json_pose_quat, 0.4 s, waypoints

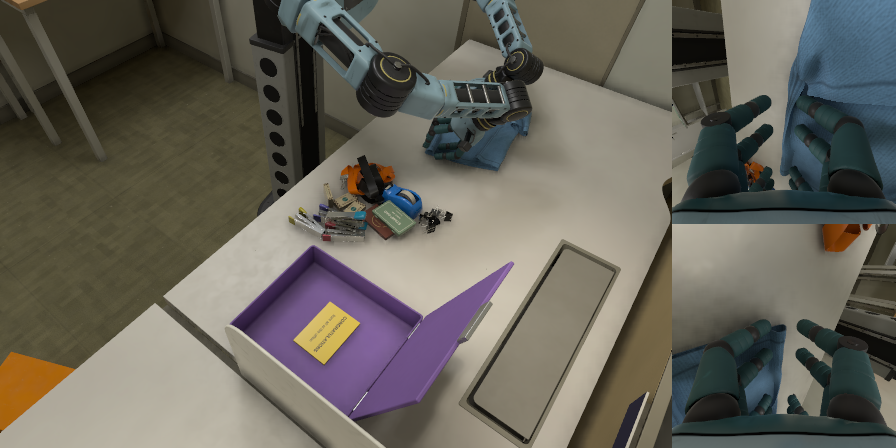R 389 -121 780, -64 -6 -76, -75 -13 64, 26, tips 19 -21 131, 19 21 131, -19 21 131, -19 -22 131. L 377 9 780, -63 -11 -77, 76 9 -64, 25, tips 19 21 131, 19 -21 131, -19 -20 131, -19 20 131. Base. Camera 611 -1036 1563, -31 56 -77, 88 48 0
{"right": {"position": [0.389, -0.121, 0.780], "rotation": [0.246, 0.714, -0.611, -0.239], "gripper": 0.026, "thumb": [0.019, -0.021, 0.131], "index": [0.019, 0.021, 0.131], "middle": [-0.019, 0.021, 0.131], "ring": [-0.019, -0.022, 0.131]}, "left": {"position": [0.377, 0.009, 0.780], "rotation": [0.212, -0.618, -0.709, 0.266], "gripper": 0.025, "thumb": [0.019, 0.021, 0.131], "index": [0.019, -0.021, 0.131], "middle": [-0.019, -0.020, 0.131], "ring": [-0.019, 0.020, 0.131]}, "base": [0.000, 0.000, 0.000]}

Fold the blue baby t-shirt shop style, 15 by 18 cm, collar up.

{"right": {"position": [0.386, -0.122, 0.781], "rotation": [0.246, 0.713, -0.611, -0.240], "thumb": [0.019, -0.022, 0.131], "index": [0.019, 0.022, 0.131], "middle": [-0.019, 0.022, 0.131]}, "left": {"position": [0.375, 0.009, 0.780], "rotation": [0.213, -0.618, -0.709, 0.267], "gripper": 0.026, "thumb": [0.019, 0.021, 0.132], "middle": [-0.019, -0.021, 0.131], "ring": [-0.019, 0.021, 0.131]}, "base": [0.000, 0.000, 0.001]}
